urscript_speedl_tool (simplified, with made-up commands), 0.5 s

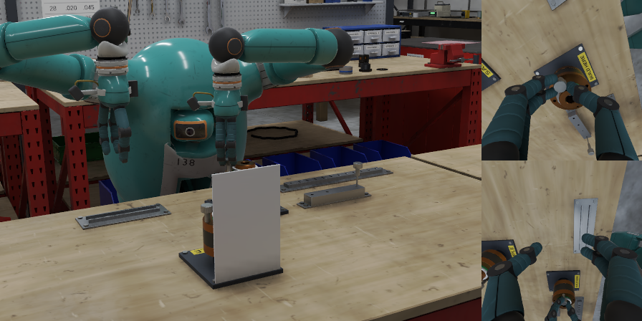R -245 294 1211, 0 100 -1, -45 1 89, 61, tips 0 -40 146, 12 38 147, -12 38 147. L -32 340 1314, 0 100 0, 10 0 99, 11, tips 0 15 145, 12 -14 146, -12 -13 146. Base. Camera 1320, 0 26 97, 100 2 0

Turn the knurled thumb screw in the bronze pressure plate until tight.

right: speedl(in_tool([0.000, 0.000, 0.000, 0.00, 0.00, 0.00]), a=5)
right: rq_move(131)
right: set_thumb([0.000, 0.000, 0.000])
right: set_index([0.000, 0.000, 0.000])
right: set_middle([0.000, 0.000, 0.000])
left: speedl(in_tool([-0.002, 0.000, 0.000, 0.00, 0.00, 1.08]), a=5)
left: rq_move(219)
left: set_thumb([0.000, 0.022, 0.007])
left: set_index([0.000, -0.018, 0.006])
left: set_middle([0.000, -0.016, 0.004])
set_base([0.000, 0.000, 0.000])
